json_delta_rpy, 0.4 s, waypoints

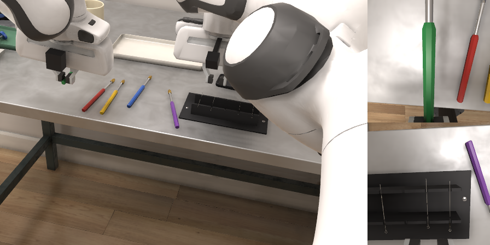R 780 -101 77, -16 -4 -99, -5 100 -3, 16. L 655 204 71, 5 8 -100, 11 -99 -8, 8. Camera -57 -245 516, 81 20 -56, 29 -95 8

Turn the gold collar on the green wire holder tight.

{"right": {"position": {"x": 11.3, "y": -2.4, "z": -24.6}, "rotation": {"roll": 1.6, "pitch": -1.8, "yaw": 2.0}}, "left": {"position": {"x": 27.6, "y": 22.8, "z": -45.2}, "rotation": {"roll": -4.2, "pitch": 1.5, "yaw": 9.3}, "grip": 0.00}}
